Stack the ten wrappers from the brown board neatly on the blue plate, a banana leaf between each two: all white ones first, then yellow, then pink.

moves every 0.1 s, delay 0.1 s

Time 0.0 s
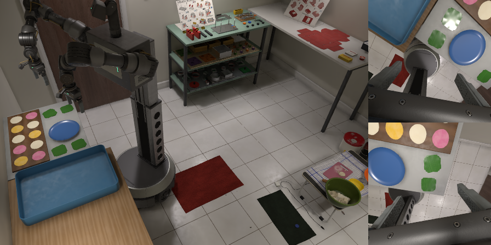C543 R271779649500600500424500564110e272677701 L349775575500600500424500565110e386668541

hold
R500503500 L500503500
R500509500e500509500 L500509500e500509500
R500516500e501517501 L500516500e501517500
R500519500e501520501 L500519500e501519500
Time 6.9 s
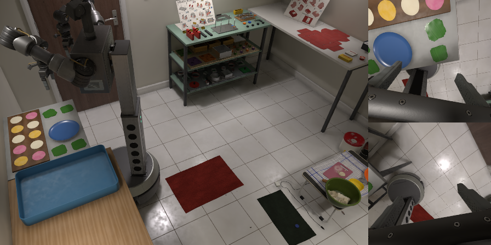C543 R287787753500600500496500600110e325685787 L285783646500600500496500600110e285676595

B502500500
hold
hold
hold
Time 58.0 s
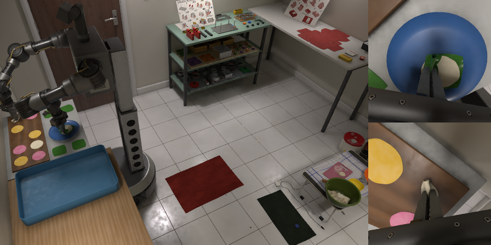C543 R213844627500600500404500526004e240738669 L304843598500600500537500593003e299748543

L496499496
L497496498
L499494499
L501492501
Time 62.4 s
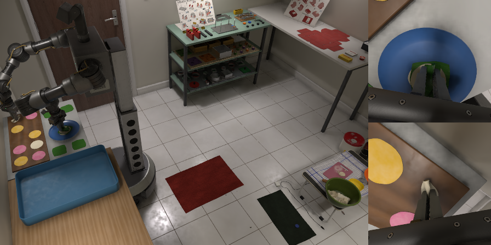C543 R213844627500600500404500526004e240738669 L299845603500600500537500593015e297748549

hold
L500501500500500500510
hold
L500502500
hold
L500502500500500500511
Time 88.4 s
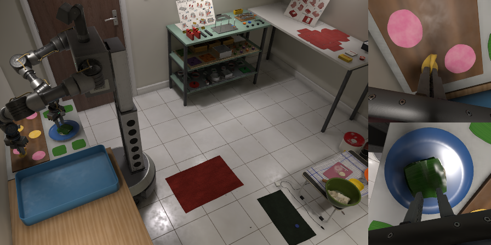C543 R298836606500600500459500409028e256740637 L265832541499600500600501491004e309728517

R472494530500509500500 L529488545500504499500
R471497530500509500500 L529492546500504500500e492494510
R472500530501508500500 L529495546500504500500e489499515
R472501530501508500500 L530497547500504499500e487503519
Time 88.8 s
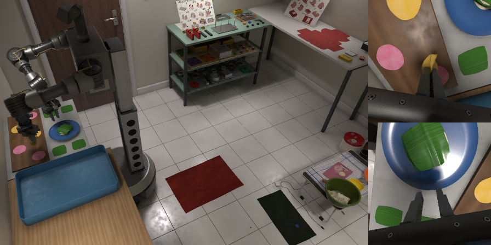C543 R286834619500600500448500415028e246737652 L277827560499600500599501485004e308724519

R473502530500508500500 L530499546500503499500e486507522
R472503530500509500500 L530500546500503499500e485506524
R471504530500509500500 L530502546500504500500e483508531
R472504529500508500500 L530503546500504500500
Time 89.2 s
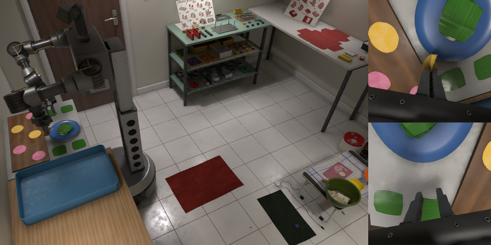C543 R275835632500600500437500422028e240736669 L290827580500600500598500480004e302726528

R475504528500508500500e493495537 L528504543500504499500
R477504526500508500500 L525503539501504499500
R482504519500509500500 L520503530501504500500
R487503513500508500500 L514502521500504500500
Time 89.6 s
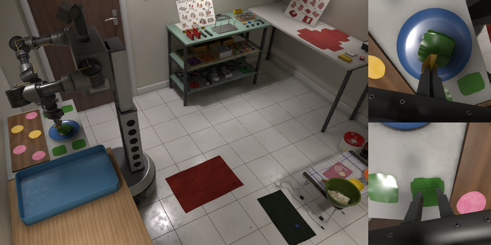C543 R264836643500600500429500430028e237734685 L302829597500600500597500474004e295730543

R493501506500505501500 L507501511
R498500502
hold
hold
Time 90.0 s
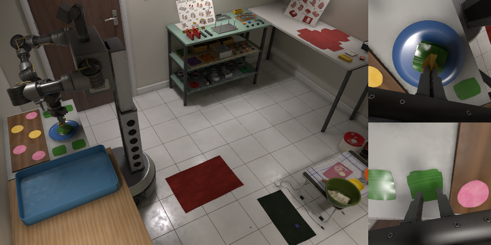C543 R261837646500600500424500435028e236734691 L304829602500600499596500472004e293732549

hold
hold
R500508500 L500511500
R501515500 L500521500
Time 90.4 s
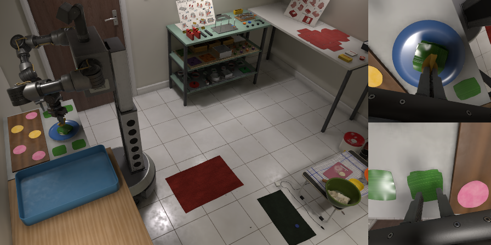C543 R262837646500600500424499435028e236734690 L304829602500600500596500472004e293732549

R501518500 L501524499
R500516500500501500500 L500522499
R500513500 L500518500
R500509500 L500514500500500500508
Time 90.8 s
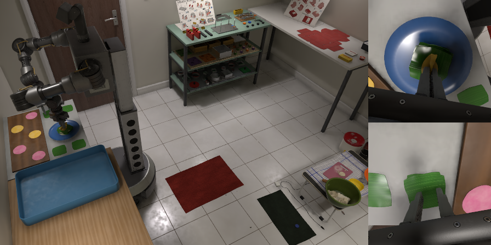C543 R262845646500600500424500435028e237740690 L304839601500600500596500472004e295740549

R500507500 L501510500
R500505500 L500508500
R500503500
hold
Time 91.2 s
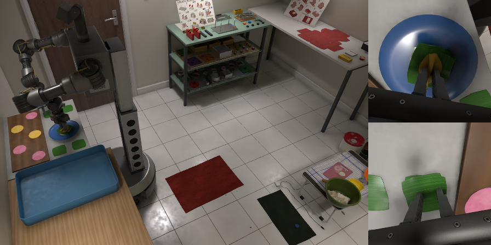C543 R262847646500600500424500435028e238742690 L304843601500600500596500472012e296744549

L500502500
hold
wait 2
R500502500500500500490 L500502500500500500536
R500502501500500500490
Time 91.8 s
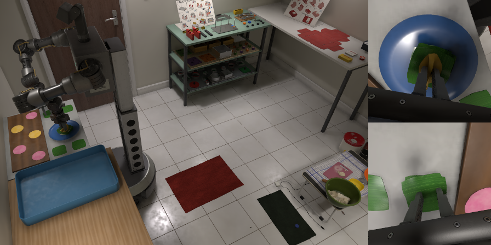C543 R262847646500600500424500435028e238742690 L304843601500600500596500472012e296744549

R500502501500500500490 L500503500
R499502500500500500491
R499502500500500500491
R500502500500500500495
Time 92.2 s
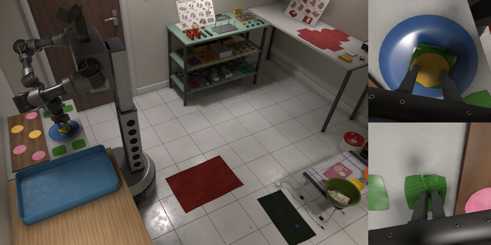C543 R262847646500600500424500435009e238742690 L304843602500600500596500472047e296744549

hold
R500502501
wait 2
R501492500 L502495499e498493500
R503481498500499500500 L504488497500499500490
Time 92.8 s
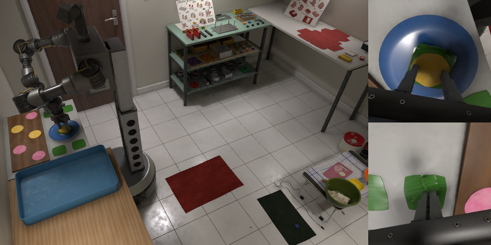C543 R262847646500600500424500435003e238742690 L304843601500600500596500472047e296743549

R508471492498496502500 L508483492500494500490
R517467487496493504500e496478487 L515481487500489500490
R525470481494491506500e499482475 L521484482500486500492
R531476476494490506500 L524490479500486500500
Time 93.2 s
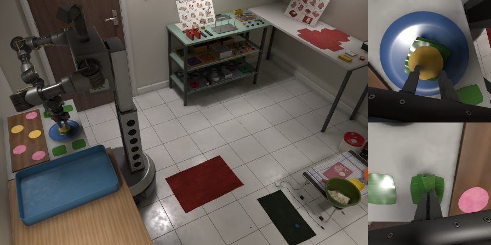C543 R265836643497600497428495431003e237735688 L308837598500600500598500480038e296739546

R534483473494490505500 L525496477500485500500
R536488471494490505500 L525499477500485500500
R538493471494490505500 L526501477500486500500
R539496471493490505500 L527503477500486500500
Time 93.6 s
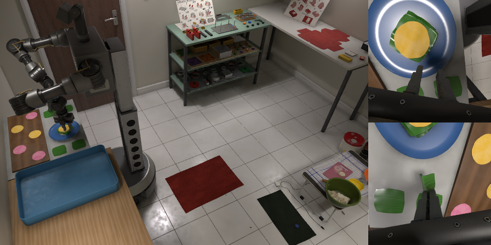C543 R279828632490599486439483422003e239733670 L318834589500600500600500502029e299739538

R539499470493490505500 L527504477500486499500e512506480
R539500471493490504500e534501439 L525504478500486499500
R537502472493490504500e537497440 L524505479500485500500
R533503475493490504500e535501451 L522505480500485500500
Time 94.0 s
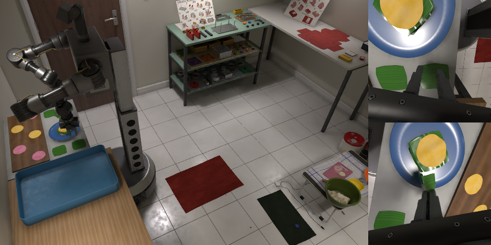C543 R295827619486596475453471417003e250735644 L329835579500600500597500522029e304742529

R526502480493490503500e527506470 L517503484500486500500
R519502486493491503500 L512502490500487500500
R509501493495495502500 L506501496500492500500
hold
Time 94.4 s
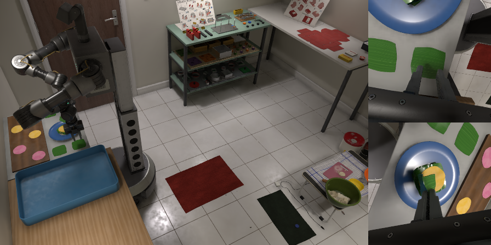C543 R307828610485592463467460414003e262737629 L337837572500600500591500542029e309745522

hold
hold
R496511490
R493520480
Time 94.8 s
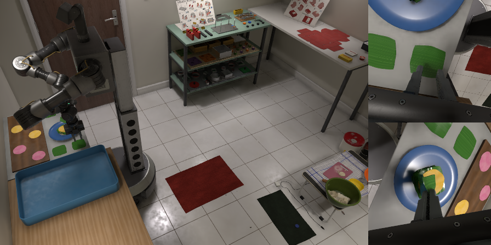C543 R308829609485591461468458415003e261739630 L337837572500600500590500545029e310745521

R491521477e485529528
R492517479501499499500e488526526
R495515487507500497500e494516515
R498513495514500495500e499503502
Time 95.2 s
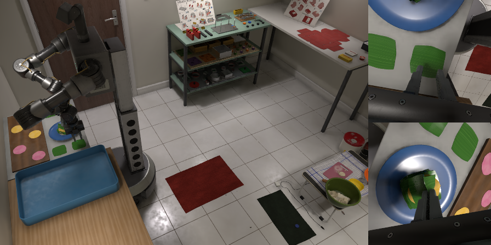C543 R304837600486592463468461414003e257749639 L337837572500600500590500544029e310745521

R501511499517500493500e503496494
R501509500518500493500
R500508501518500493500
R500506501516500494500
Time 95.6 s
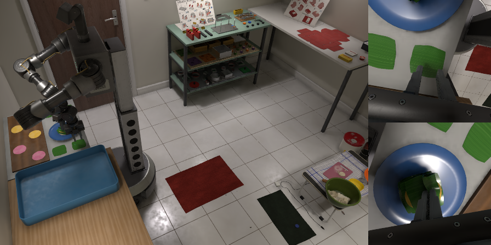C543 R304842600495599487465487407003e259747636 L337837572500600500590500544029e310745521

R501504501510500496500
hold
R500501501501500500500
hold
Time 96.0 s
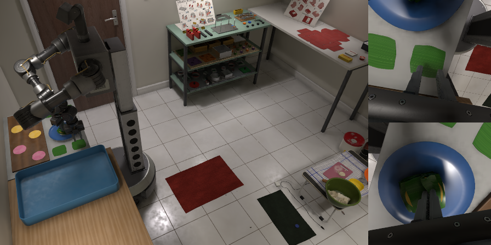C543 R304843600500600500465500406003e261747634 L337837572500600500590500544029e310745521

R500502501
R500502501500500500525
R500502501
R500503501
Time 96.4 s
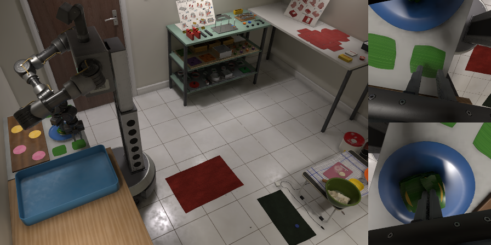C543 R304843600500600500465500406005e261747633 L337837572500600500590500544029e310745521

hold
hold
hold
hold
R497493500
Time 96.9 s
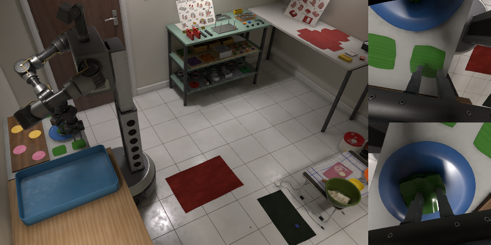C543 R304843600500600500465500406027e261747633 L337837572500600500590500544029e310745521

R492483499500501500520
R479477496500508500500
R466477493500516501500
R457484491500519500500
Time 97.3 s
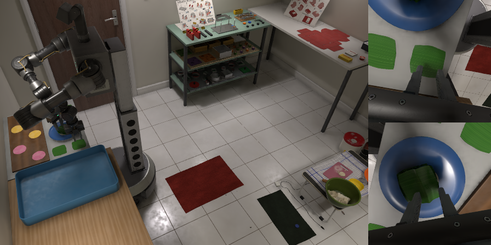C543 R296835598500600500454500411047e256741636 L337837572500600500590500544029e310745521

R451491490500520500500
R449498490500520500500e487493517
R449501489499520500500e491494511
R453503490499520501500
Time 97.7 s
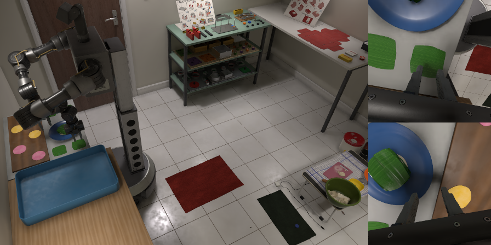C543 R277832595501600500433501426047e252738642 L337837572500600500590500544029e310745521

R458503491500520501500
R466504493500520500500
R477503496500518500500
R488502498500512501500
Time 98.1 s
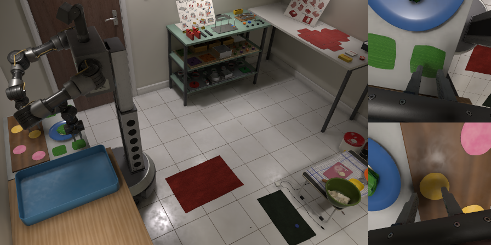C543 R261834591501600500414501448047e250738644 L337837572500600500590500544029e310745521

hold
hold
hold
hold
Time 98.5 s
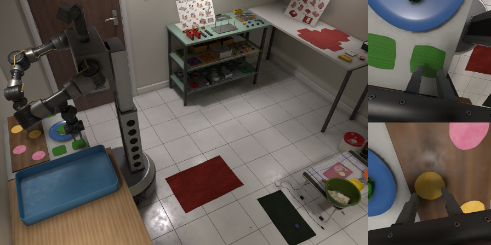C543 R259834591500600500411500455047e250739644 L337837572500600500590500544029e310745521

R499510500
R500520500
R501522501
R500518501
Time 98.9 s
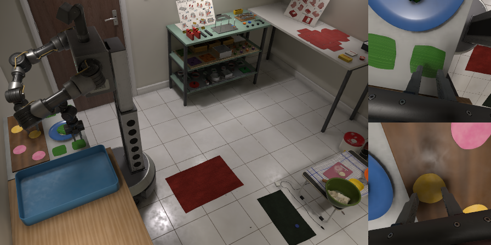C543 R259841591500600500411500454047e252743644 L337837572500600500590500544029e310745521

R500512500
R500508500
R500504500
hold
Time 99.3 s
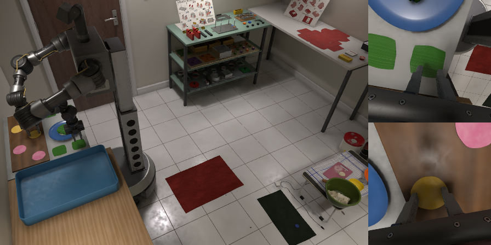C543 R259844591500600500411500454047e253745643 L337837572500600500590500544029e310745521

hold
R500501501500500500490
R500501501500500500490
R500501501500500500490
R500501501500500500490
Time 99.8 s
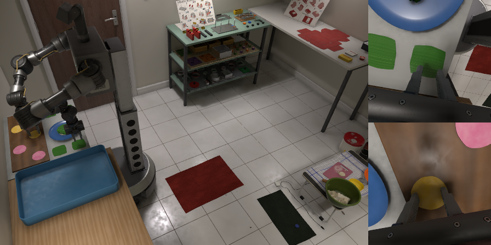C543 R259844591500600500411500454039e253745644 L337837572500600500590500544029e310745521

R499501501500500500490
R499501501500500500490
R500501501500500500490
R500501501500500500490
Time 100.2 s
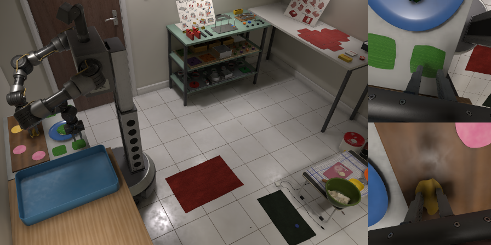C543 R259844591500600500411500454021e253745644 L337837572500600500590500544029e310745521

R500501500500500500491
R500501500500500500491
hold
R500501501500500500495
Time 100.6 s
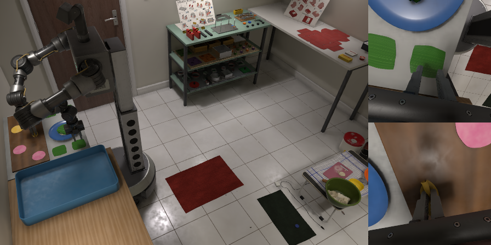C543 R259844591500600500411500454007e253745644 L337837572500600500590500544029e310745521

R500500501
R501492501
R503481501500501500500
R510472503500507500500
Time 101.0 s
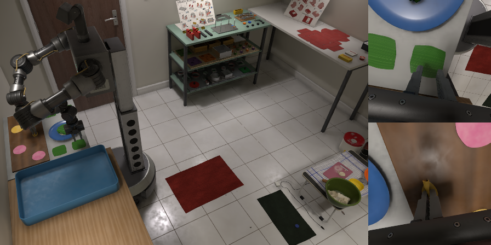C543 R259841591500600500411500455004e251743645 L337837572500600500590500544029e310745521

R520468505500513500500e493482504
R531472507500516500500e496479498
R538478509501517500500e500478492
R543486510501517499500e503485490
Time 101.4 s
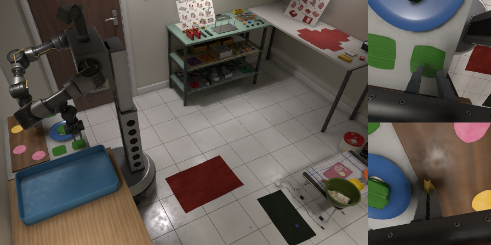C543 R269830594499600499404499472004e249737646 L337837572500600500590500544029e310745521

R545492510500517499500e507489486 L500500500
R547497511500517499500e509494485
R546499512500517499500e511500484
R543502511500517499500e513504483
